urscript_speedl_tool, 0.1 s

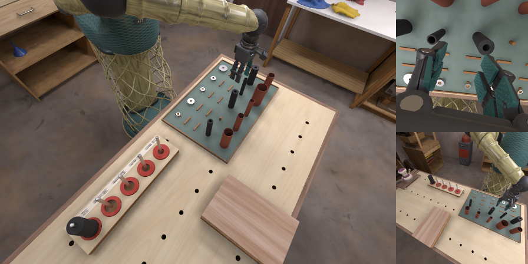R 215 610 674, 0 100 0, -70 0 -71, 55. Base. Camera 1697, 3 86 51, 100 -4 0

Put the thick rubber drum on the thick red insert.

speedl(in_tool([-0.006, -0.243, 0.004, -0.02, -0.03, -0.19]), a=5)
rq_move(130)
set_base([0.000, 0.000, 0.00])
